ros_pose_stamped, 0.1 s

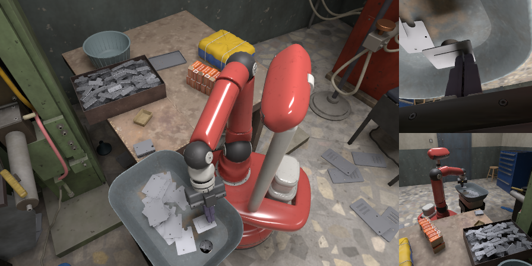R 90 363 140, -29 36 -89, -78 -63 0, 0. Camera 49 668 946, 16 -60 -79, -96 -28 2
pose: {position: {x: 0.0898, y: 0.3627, z: 0.1399}, orientation: {x: -0.876, y: 0.419, z: 0.214, w: 0.103}}
gripper: {position: 0.0004}

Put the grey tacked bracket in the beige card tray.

pose: {position: {x: 0.1178, y: 0.3375, z: 0.1591}, orientation: {x: -0.837, y: 0.493, z: 0.204, w: 0.121}}
gripper: {position: 0.0000}
